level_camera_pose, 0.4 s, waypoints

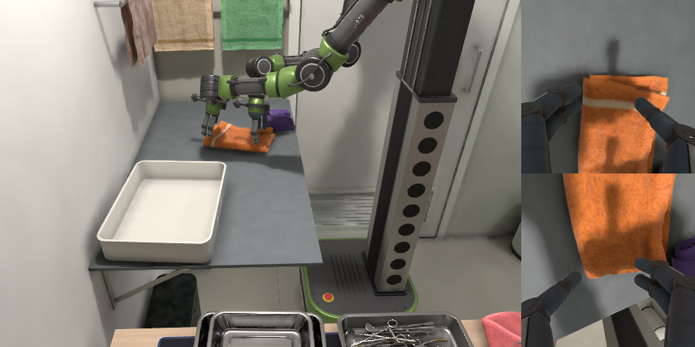R -11 707 1325, 6 98 20, 23 -21 95, 65, tips 0 -42 146, 12 41 147, -12 40 147. L -186 706 1368, -20 95 24, 25 -19 95, 65, tips 0 42 146, 12 -41 146, -12 -41 146. Base. Camera 781, 0 56 83, 100 1 0
R497677581506598520523479595065t500500500i500500500m500500500 L453676592480595524525481595065t500500500i500500500m500500500 B500500500

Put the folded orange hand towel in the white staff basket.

R496689580506597523523477594065 L454689591480594528526478594066
